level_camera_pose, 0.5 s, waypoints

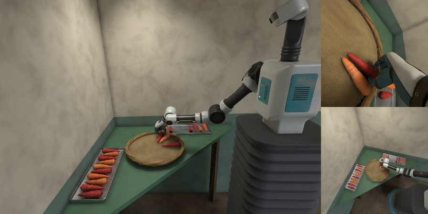R -22 659 1215, 16 96 24, -94 7 33, 18, tips 16 24 124, 16 70 125, 6 44 64, -10 42 57, -22 41 52. Base. Camera 717, -2 34 94, 100 5 0
R495665554516596524406507533018t500500500i500500500m500500500r500500500l500500500 B500500500

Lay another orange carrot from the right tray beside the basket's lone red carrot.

R495661554516596524406507533019t499499500i499501500m500499508r500499507l500498507
